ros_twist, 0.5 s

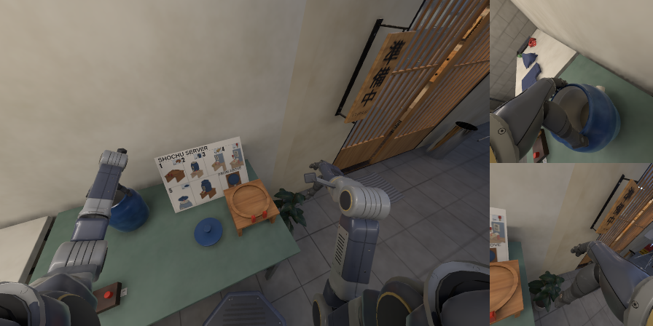R 455 -251 330, 35 16 -93, 88 -39 27, 96, tips 15 -12 123, 24 105 124, 6 106 125, -10 40 67, -22 39 60. L 515 541 183, -3 0 -100, 12 -99 0, 96, tips 15 15 120, 21 -113 120, 4 -112 122, -13 -111 120, -28 -103 102. Base. Camera 112 -3 787, 69 -3 -72, -4 -100 0

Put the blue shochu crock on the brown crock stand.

right_twist: {linear: {x: 0.000, y: -0.002, z: 0.000}, angular: {x: 0.00, y: 0.00, z: 0.00}}
right_gripper: {position: 0.096}
right_thumb: {thumb_x: 0.000, thumb_y: 0.000, thumb_z: 0.000}
right_index: {index_x: 0.000, index_y: 0.000, index_z: 0.000}
right_middle: {middle_x: 0.000, middle_y: 0.000, middle_z: 0.000}
right_ring: {ring_x: 0.000, ring_y: 0.000, ring_z: 0.000}
right_little: {little_x: 0.000, little_y: 0.000, little_z: 0.000}
left_twist: {linear: {x: 0.000, y: 0.000, z: 0.001}, angular: {x: 0.01, y: 0.00, z: 0.00}}
left_gripper: {position: 0.096}
left_thumb: {thumb_x: -0.005, thumb_y: -0.001, thumb_z: -0.002}
left_index: {index_x: 0.000, index_y: 0.007, index_z: 0.001}
left_middle: {middle_x: 0.000, middle_y: 0.005, middle_z: 0.002}
left_ring: {ring_x: 0.000, ring_y: 0.000, ring_z: 0.000}
left_little: {little_x: 0.000, little_y: -0.002, little_z: -0.001}
cmd_vel: {linear: {x: 0.000, y: 0.000}, angular: {z: 0.000}}
